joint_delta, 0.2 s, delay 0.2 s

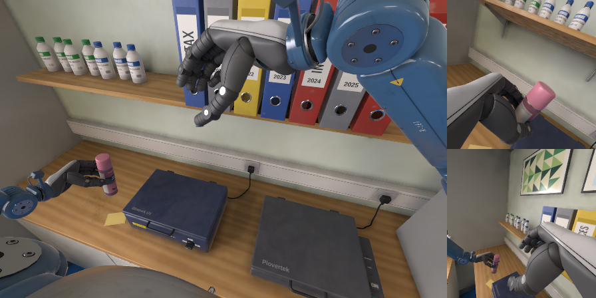R joints 79 12 -49 127 -112 72 -113, 432 234 763, -20 59 -78, 64 68 35, 80, tips 21 17 177, 30 118 178, 6 118 178, -18 119 173, -39 122 155. L joints 46 111 -104 107 -98 -35 -106, 454 721 318, 66 -55 -51, -65 -76 -3, 45, tips 22 -27 177, 30 -92 178, 6 -94 178, -18 -92 173, -39 -90 155. Torso joints 699. Head 24 39. Camera 134 41 923, 71 31 -63, 41 -91 0

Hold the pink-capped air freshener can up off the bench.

R476478393457427418467502t500498500i500501500m500499500r500500500l500500500 L420529629560273548645485t500462490i499521493m500510497r500506498
